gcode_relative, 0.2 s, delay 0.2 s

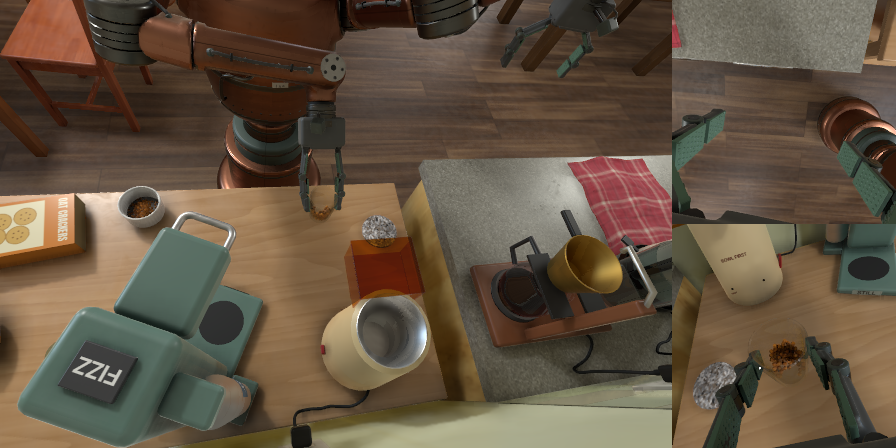R 587 196 121, 73 14 -67, 19 -98 0, 59. L 256 665 298, 0 0 -100, 0 -100 0, 138. Camera 986 133 797, -45 13 -88, -4 99 16

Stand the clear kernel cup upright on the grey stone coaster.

T1 G91 G1 X-0.6 Y35.0 Z-0.8 A0.0 B0.1 C8.0 S55.6
